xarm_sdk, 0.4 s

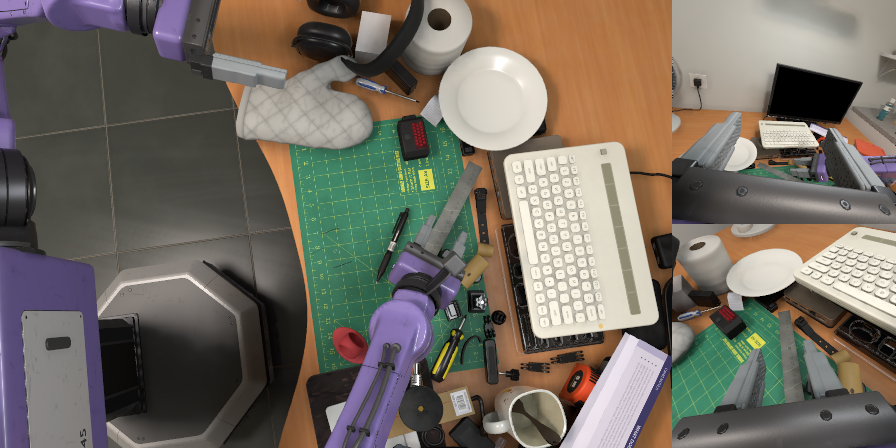R 642 150 95, 49 66 -57, 80 -60 0, 45. L 443 346 440, 94 -31 -14, -30 -95 6, 94. Camera 458 50 1015, 2 15 -99, 99 -14 0
right.set_servo_cartesian([641.6, 149.6, 95.0, -179.8, -55.2, 53.0])
right.set_gripper_position(407)
left.set_servo_cartesian([443.0, 346.0, 440.3, 157.3, -81.3, 4.9])
left.set_gripper_position(850)

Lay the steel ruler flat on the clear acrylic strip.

right.set_servo_cartesian([647.7, 157.2, 80.0, -179.8, -54.2, 52.4])
left.set_servo_cartesian([442.7, 345.4, 440.7, 157.3, -81.4, 4.9])
